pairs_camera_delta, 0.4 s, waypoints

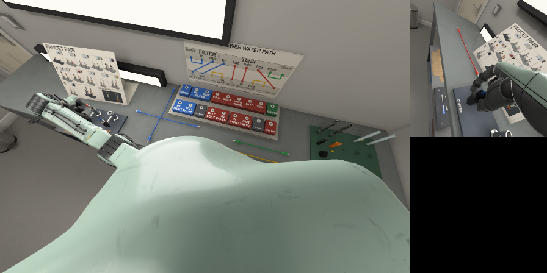R -685 -115 764, 0 41 91, -50 -79 35, 4, tips 0 40 149, 38 73 151, 8 53 87, -13 49 78. Base. Camera 1641, 0 -41 -91

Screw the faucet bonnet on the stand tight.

position x=+0 y=+0 z=+0 grip=+1 thumb thumb_x=+16 thumb_y=-1 thumb_z=-1 index index_x=-12 index_y=+0 index_z=-2 middle middle_x=+0 middle_y=+0 middle_z=-1 ring ring_x=+0 ring_y=+0 ring_z=-1 | base forward=+0 left=+0 turn_left=+0.1
